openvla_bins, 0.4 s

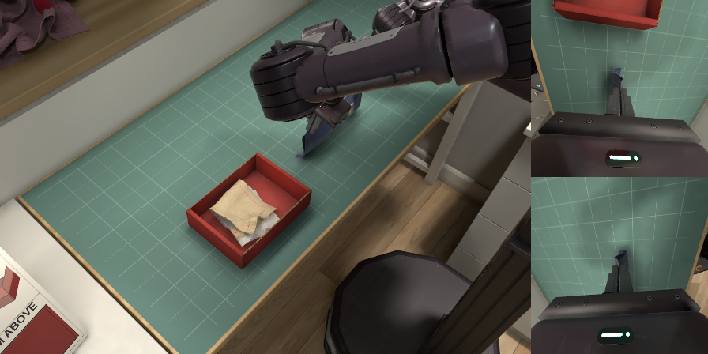R 243 -235 1293, -18 49 86, 72 65 -22, 2. L 111 -117 1198, -18 49 85, -72 -65 22, 2. Base. Camera 979, 3 -61 -79

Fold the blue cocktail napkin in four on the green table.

146 152 130 147 112 142 0 146 151 131 146 112 140 13 128 128 128
